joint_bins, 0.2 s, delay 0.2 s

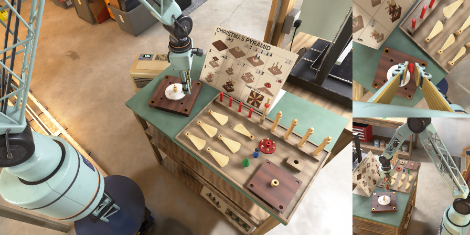R joints 16 36 113 -2 30 43, 700 -199 127, 0 -2 -100, -84 -54 1, 23. Torso joints 173. Base. Camera 194 -720 903, 36 47 -81, 66 -74 -13

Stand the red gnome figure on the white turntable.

124 132 128 126 126 138 17 128 128 128 128
